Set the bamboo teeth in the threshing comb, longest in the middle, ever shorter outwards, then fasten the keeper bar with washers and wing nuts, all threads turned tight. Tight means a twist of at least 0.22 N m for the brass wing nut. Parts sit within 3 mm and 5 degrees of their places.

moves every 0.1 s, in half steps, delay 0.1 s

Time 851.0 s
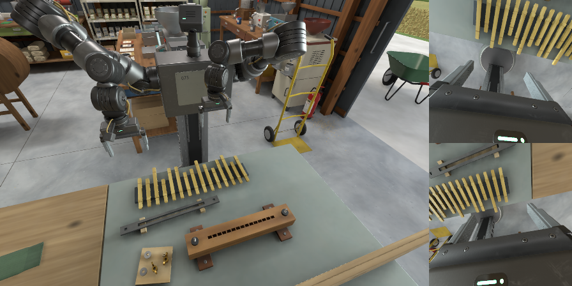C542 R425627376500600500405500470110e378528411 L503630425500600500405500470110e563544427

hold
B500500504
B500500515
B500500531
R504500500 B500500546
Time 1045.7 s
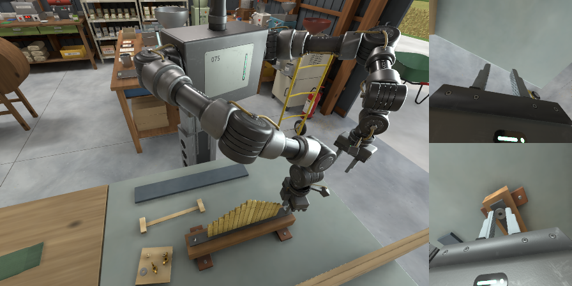C542 R572669344500600500504500400023e518572336 L624639373500600499444500583044e639546427

R500508500
R500508500
R500510500
hold
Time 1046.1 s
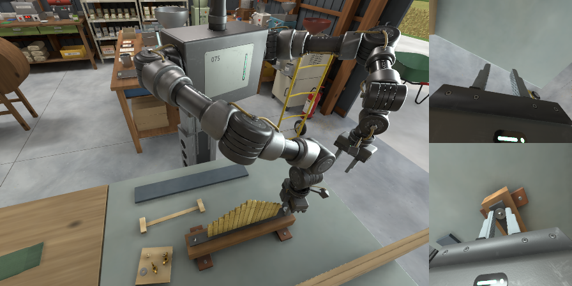C542 R572671343500600500504500400023e518573336 L624639373500600499444500583044e639546427

R498504501
hold
hold
hold
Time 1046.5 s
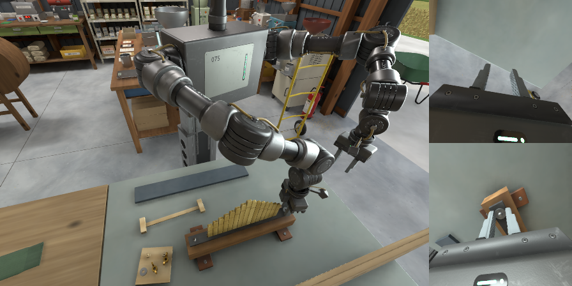C542 R572671343500600500504500400023e518574336 L624639373500600499444500583044e639546427

R500500500
hold
hold
hold
R500502500500500500513
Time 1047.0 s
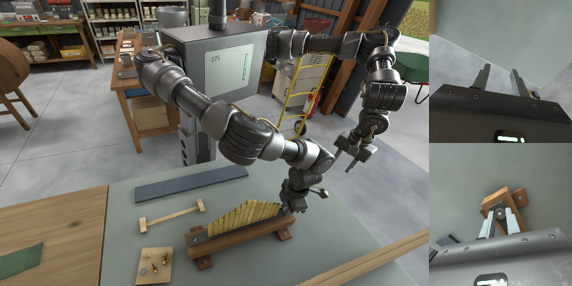C542 R572671343500600500504500400023e518574336 L624639373500600499444500583044e639546427

hold
hold
hold
hold
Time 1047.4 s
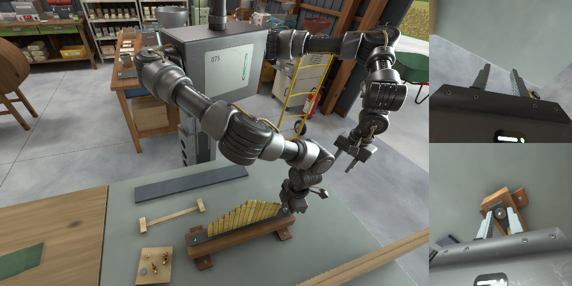C542 R572671343500600500504500400036e518574337 L624639373500600499444500583044e639546427

R500488500e499484498
R499474498
R500454474
R497444441
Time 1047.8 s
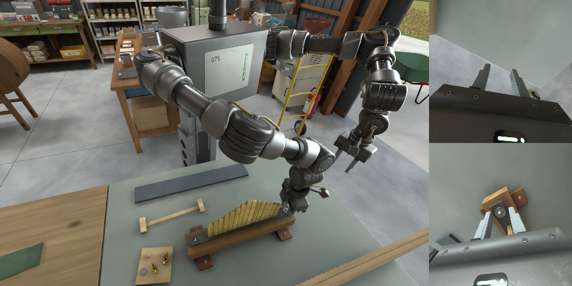C542 R572669343500600500504500400036e518571336 L624639373500600499444500583044e639546427

R481446408
R457458392502500499500
R426474395503500501500
R401486407e412476435
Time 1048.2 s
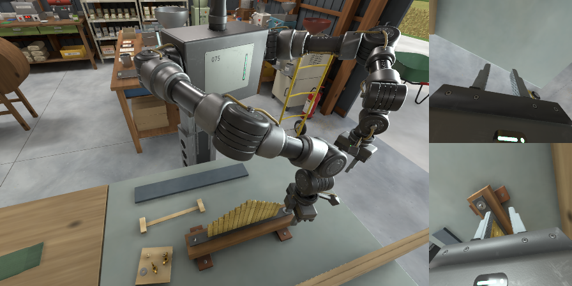C542 R568659328500600500504500400036e513564330 L625639373500600499444500583044e639546427

R383496428503500501500e397478435
R376500441
R370506454
R366510460501500502500
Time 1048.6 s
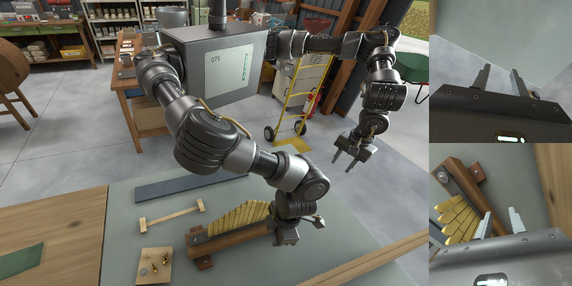C542 R547658312500600502504502400036e493560318 L624639373500600499444500583044e639546427

R365514468
R363516473e377496471
R363520477e379498481
R364520481500498500500e378500488
